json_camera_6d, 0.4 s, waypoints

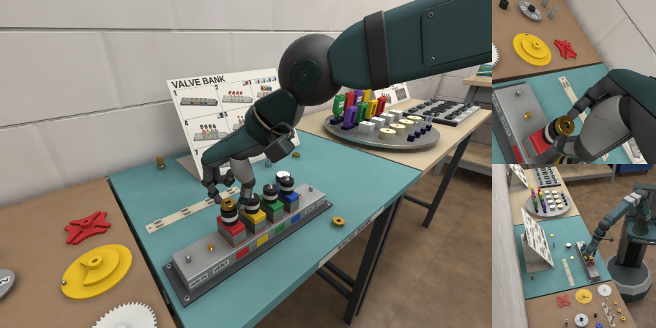R -30 62 394, 2 88 48, -91 -19 38, 16, tips 16 25 124, 16 67 125, 7 45 70. Base. Camera 360, -2 -88 -47
{"arm": {"position": [-0.030, 0.062, 0.394], "rotation": [-0.423, 0.443, -0.790, -0.906, -0.186, 0.381], "gripper": 0.016, "thumb": [0.016, 0.025, 0.124], "index": [0.016, 0.067, 0.125], "middle": [0.007, 0.045, 0.070]}, "base": [0.000, 0.000, 0.000]}

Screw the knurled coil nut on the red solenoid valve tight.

{"arm": {"position": [-0.030, 0.062, 0.394], "rotation": [-0.426, 0.444, -0.788, -0.905, -0.187, 0.383], "gripper": 0.003, "thumb": [0.001, 0.034, 0.124], "index": [0.030, 0.057, 0.124], "middle": [0.007, 0.045, 0.069]}, "base": [0.000, 0.000, -0.001]}
